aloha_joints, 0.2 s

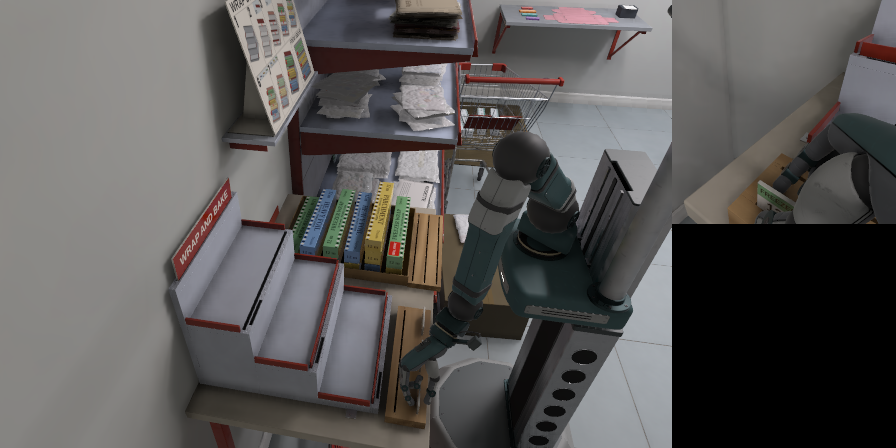R joints -51 39 135 -44 50, 336 401 900, -14 56 -82, 97 24 0, 10, tips 15 29 124, 15 65 126, 7 43 74. Torso joints 689. Base. Camera 407 986 1845, 15 -77 -62, -98 -19 -1
[-0.896, 0.686, 2.358, -0.764, 0.869, 0.10, 0.015, 0.029, 0.124, 0.015, 0.065, 0.126, 0.007, 0.043, 0.074, 0.689, 0.000, 0.000, 0.000]

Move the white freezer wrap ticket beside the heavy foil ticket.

[-0.895, 0.686, 2.359, -0.764, 0.868, 0.04, 0.015, 0.033, 0.124, 0.015, 0.061, 0.126, 0.007, 0.043, 0.074, 0.689, 0.000, 0.000, 0.000]
